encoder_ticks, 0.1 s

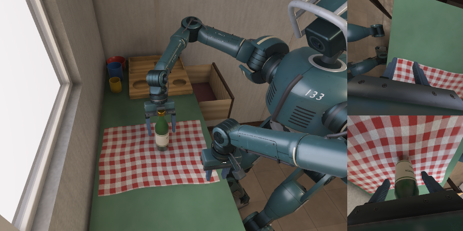R joints 108 55 -118 101 -68 58 -40, 480 -215 896, 8 36 -93, -97 22 0, 84. L joints 120 16 -124 109 -68 60 -28, 395 48 901, 1 1 -100, 96 -27 1, 42. Torso joints 338. Base. Camera 691 350 1544, -31 -66 -69, -91 41 1
3277,2675,703,3200,1276,2705,1589,84,3412,2231,636,3283,1277,2730,1732,42,338,0,0,2048

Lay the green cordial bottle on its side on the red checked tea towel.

3245,2718,730,3204,1315,2667,1529,84,3412,2231,636,3283,1277,2730,1732,42,338,0,0,2048
